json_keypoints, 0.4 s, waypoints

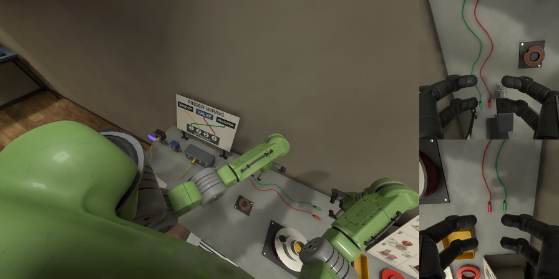R 488 -397 173, 0 1 -100, 100 -4 0, 32, tips 19 -24 131, 18 24 130, -18 24 131, -18 -24 131. L 494 -38 176, 0 0 -100, -99 10 0, 31, tips 18 24 131, 18 -23 130, -18 -23 131, -18 24 131. Base. Camera 98 31 875, 52 30 -80, 50 -87 0
{"right": {"points": [487.8, -398.3, 293.3, 462.6, -396.5, 173.2, 514.1, -398.4, 173.4], "thumb": [18.5, -23.5, 130.8], "index": [18.4, 24.0, 130.4], "middle": [-18.4, 23.7, 130.6], "ring": [-18.4, -24.0, 130.7]}, "left": {"points": [493.8, -37.9, 296.1, 468.5, -34.9, 176.1, 519.2, -40.1, 176.1], "thumb": [18.2, 23.5, 130.7], "index": [18.4, -23.4, 130.5], "middle": [-18.4, -23.5, 130.7], "ring": [-18.4, 23.8, 130.6]}, "base": [0.0, 0.0, 0.000]}

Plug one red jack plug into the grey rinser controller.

{"right": {"points": [488.0, -395.1, 255.1, 462.7, -393.4, 135.0, 514.2, -395.3, 135.2], "thumb": [18.5, -23.6, 130.8], "index": [18.4, 24.1, 130.3], "middle": [-18.4, 23.7, 130.5], "ring": [-18.4, -24.3, 130.5]}, "left": {"points": [494.3, -35.9, 296.2, 469.1, -33.2, 176.2, 519.4, -38.3, 176.2], "thumb": [18.2, 22.9, 130.5], "index": [18.4, -22.8, 130.4], "middle": [-18.4, -22.9, 130.6], "ring": [-18.4, 23.9, 130.5]}, "base": [0.0, 0.1, 0.000]}
